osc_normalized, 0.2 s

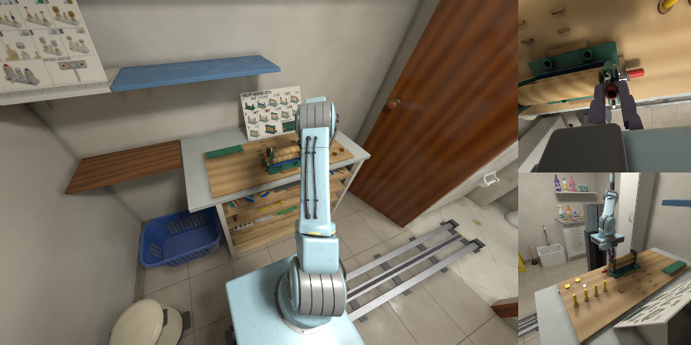R 658 -325 993, 33 0 -94, 1 -100 0, 17. Base. Camera 15 156 1544, 65 -25 -72, -35 -94 0

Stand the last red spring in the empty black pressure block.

[-0.004, 0.002, -0.024, 0.000, 0.000, 0.000, 0.99, 0.000, 0.000, 0.000]
